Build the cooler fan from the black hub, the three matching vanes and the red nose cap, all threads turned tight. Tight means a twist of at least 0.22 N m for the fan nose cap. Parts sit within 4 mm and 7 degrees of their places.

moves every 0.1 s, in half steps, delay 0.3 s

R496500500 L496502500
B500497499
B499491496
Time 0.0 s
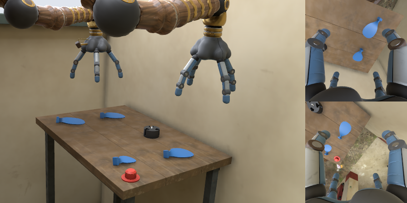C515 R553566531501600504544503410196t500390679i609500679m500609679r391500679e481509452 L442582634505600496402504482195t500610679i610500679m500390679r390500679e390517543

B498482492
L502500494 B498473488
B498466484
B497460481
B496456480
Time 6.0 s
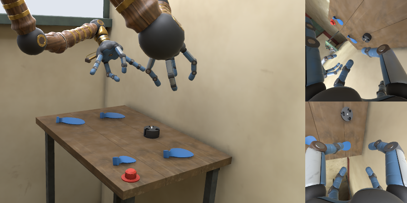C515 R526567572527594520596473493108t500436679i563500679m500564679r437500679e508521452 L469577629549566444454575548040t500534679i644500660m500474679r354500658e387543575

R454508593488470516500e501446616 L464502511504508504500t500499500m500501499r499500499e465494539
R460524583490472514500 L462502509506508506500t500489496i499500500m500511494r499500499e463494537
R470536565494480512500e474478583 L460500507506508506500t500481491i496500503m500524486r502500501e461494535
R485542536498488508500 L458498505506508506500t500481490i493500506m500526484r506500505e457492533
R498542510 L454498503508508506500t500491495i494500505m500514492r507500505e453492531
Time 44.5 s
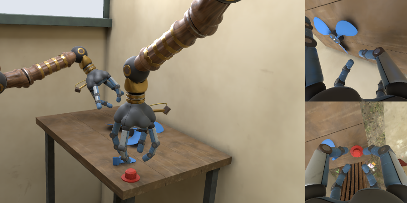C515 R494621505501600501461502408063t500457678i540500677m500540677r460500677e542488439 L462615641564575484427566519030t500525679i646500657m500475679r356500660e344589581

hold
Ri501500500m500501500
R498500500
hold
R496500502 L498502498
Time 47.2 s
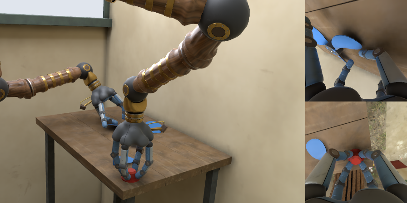C515 R494635504500600500465500406033t500473679i525500681m500525680r474500680e539506433 L470632631564575483427566519030t500525679i646500657m500475679r357500660e351593569

R498452498
R498442500
R498440510500498500500
R499444534500494500500
R496458564498490500500
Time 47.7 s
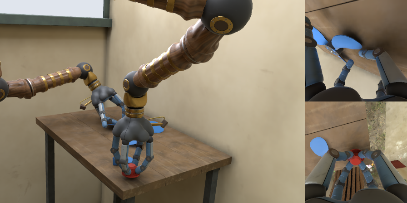C515 R494629504500600500465500406029t500475678i523500679m500523678r475500678e540502433 L470632630564575483427566519030t500525679i646500657m500475679r357500660e351593569

R495480598498488500500
R495494618500484500500
R493500622500484500500
R493500620502484500500
R493502620502484500500
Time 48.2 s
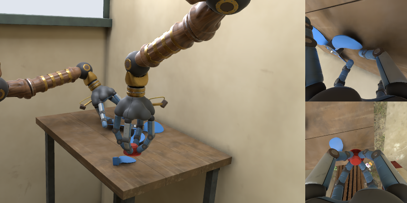C515 R493616518500600500472500404029t500475678i523500679m500523678r475500678e542493445 L470632630564575483427566519030t500525679i646500657m500475679r357500660e351593569

R495502618502484500500
R495500620502482500500
R495500620502482498500
R495500620502484498500
R495500618502484500500e462502591
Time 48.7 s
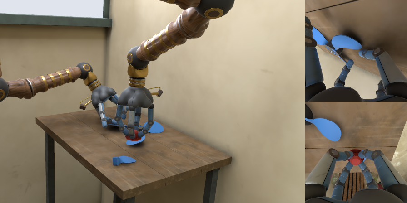C515 R492617551500600499487499401029t500475678i523500679m500523678r475500678e539496475 L470632631564575483427566519030t500525679i646500657m500475679r357500660e351593569

R495500618502484500500
R495502618502484498500
R497504614504484498500
R497510598504486498500e450512571
R498522562502490498500e461512551
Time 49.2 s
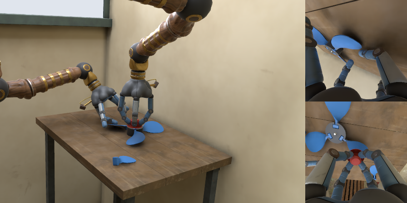C515 R491616584499600499503499400029t500475678i523500679m500523678r475500678e528500501 L470633631564575483427566519030t500525679i646500657m500475679r357500660e351593569

R501526530e477512525
R502518508e494502506
R502506498504500500500
hold
hold
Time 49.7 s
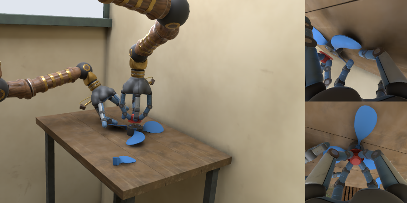C515 R490620607500600498514498401029t500475678i523500679m500523678r475500678e516506517 L470633631564575483427566519030t500525679i646500657m500475679r357500660e351593569

hold
hold
R502500496
hold
R502500496
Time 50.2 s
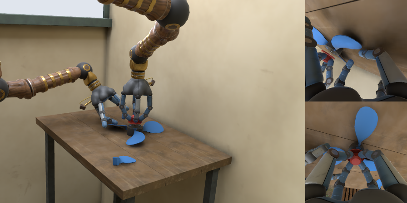C515 R490621607500600500514500401029t500475678i523500679m500523678r475500678e516506517 L470632631564575483427566519030t500525679i646500657m500475679r357500660e351593569

hold
Ri471501482m501473484r527500484
R500502498t500518490i472501483m501474485r526500485
R500508496t500517492i475501485m501476487r524500487
R500516496t500515492i476501486m501478488r522500488
R500518496t500515493i477501487r521500489
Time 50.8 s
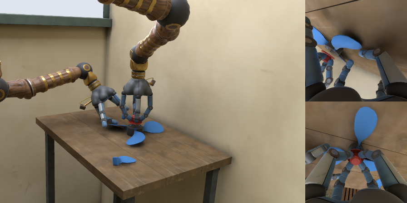C515 R491621607500600500514500401029t500475678i523500679m500523678r475500678e516506516 L470632631564575483427566519030t500525679i646500657m500475679r357500660e351593569

R500514498t500514493i478501487m501479489r520500489
R500512498i479501488m501480489
R500512498500502500500t500513493r519500490
R500508498500522500500m500481490
R500506496500550500500r519499490e500494504
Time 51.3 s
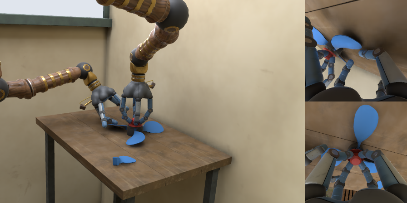C515 R491624607500600500514500401029t500475678i524500679m500523679r475500678e516509517 L470632631564575483427566519030t500525679i646500657m500475679r357500660e351593569

R500506496500574500500i480500489
R498506496500588500500t500513494e502498498
R498506496500594500500
R498506498500596500500e500500500
R498506498500596500500
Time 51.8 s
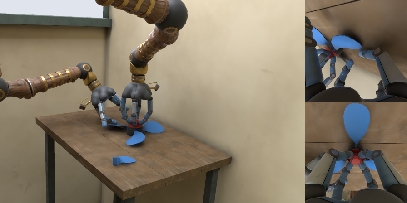C515 R491625607500600500481500402029t500475678i524500679m500524679r475500678e515510517 L470632631564575483427566519030t500525679i646500657m500475679r357500660e351593569

R498506498500594500500e502498498
R500506496500596500500
R498508498500596500500e502526484
R498508498500598500500e497572468
R500506496500600500500e493578466
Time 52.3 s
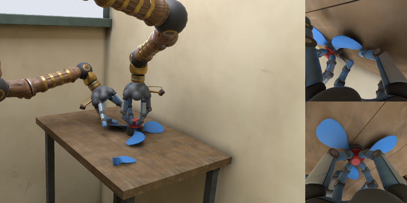C515 R491625607500600500412500453030t500475678i524500679m500524679r475500678e515511516 L470633631564575483427566519030t500525679i646500657m500475679r357500660e351593569

R500506496500600500500
R500508498500598500500
R498508498500598500500e496516496 L498502498
R498506498500600500500e496516496
R500506498500600500500
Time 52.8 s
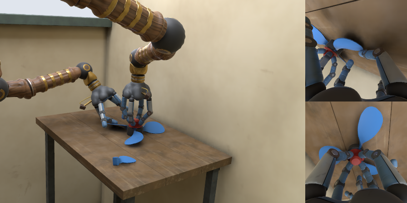C515 R491625607500600500409500541030t500475678i524500679m500524679r475500678e514526510 L470632631564575483427566519030t500525679i646500657m500475679r357500660e351593569

R500508498500600500500e496514494
R500506498500600500500e496512496
R500506498500600500500 Lt500501501
R500508496500600500500t500513494i480502489r518499491e492518494
R500508496500598498500e494514494
